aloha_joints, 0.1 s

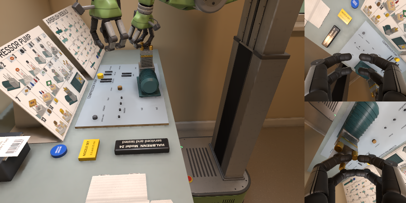R joints -38 -27 63 75 111 138 117, 405 -32 998, 19 -20 -96, 74 68 1, 10, tips 21 -14 131, 18 13 130, -18 5 129, -18 -5 129. L joints 6 -15 77 54 111 158 -124, 490 239 1076, 0 0 -100, 65 -76 0, 15, tips 19 15 131, 18 -16 131, -18 -15 130, -18 15 130. Torso joints 848. Base. Camera 390 846 1278, -4 -83 -55, -100 5 0
[0.098, -0.263, 1.344, 0.951, 1.943, 2.755, -2.162, 0.12, 0.019, 0.015, 0.131, 0.018, -0.016, 0.131, -0.018, -0.015, 0.130, -0.018, 0.015, 0.130, -0.659, -0.470, 1.094, 1.301, 1.936, 2.406, 2.046, 0.08, 0.021, -0.014, 0.131, 0.018, 0.013, 0.130, -0.018, 0.005, 0.129, -0.018, -0.005, 0.129, 0.848, 0.000, 0.000, 0.000]

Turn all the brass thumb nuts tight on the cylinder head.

[0.098, -0.258, 1.341, 0.948, 1.944, 2.754, -2.161, 0.12, 0.019, 0.015, 0.131, 0.018, -0.016, 0.131, -0.018, -0.015, 0.130, -0.018, 0.015, 0.130, -0.656, -0.464, 1.087, 1.296, 1.939, 2.401, 2.051, 0.00, 0.019, 0.007, 0.115, 0.019, -0.014, 0.112, -0.018, -0.019, 0.108, -0.018, 0.019, 0.108, 0.847, 0.000, 0.000, 0.000]
